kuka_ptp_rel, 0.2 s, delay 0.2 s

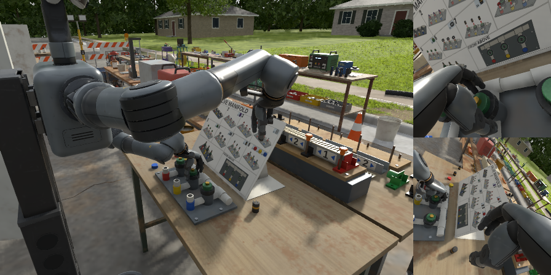R joints 26 97 -16 106 123 -67 -39, 520 -362 369, 0 0 -100, 54 84 0, 46, tips 17 16 124, 26 78 125, 6 78 125, -13 40 67. L joints 21 7 -64 96 -16 -100 90, 452 -50 85, 0 1 -100, -91 -42 0, 67, tips 17 -5 124, 27 -89 125, 6 -88 125, -13 -40 67. Torso joints 769. Base. Camera -14 -903 665, 49 78 -39, 85 -53 0

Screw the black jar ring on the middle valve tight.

R: GRIP(45.6)
L: PTP_REL {A1 0.01, A2 0.11, A3 -0.14, A4 0.15, A5 0.05, A6 0.19, A7 -0.26}
L: GRIP(53.5)
L: SET_thumb({thumb_x 0.1, thumb_y -2.4, thumb_z 0.0})
L: SET_index({index_x -0.3, index_y 2.9, index_z 0.0})
L: SET_middle({middle_x 0.0, middle_y 3.4, middle_z 0.0})
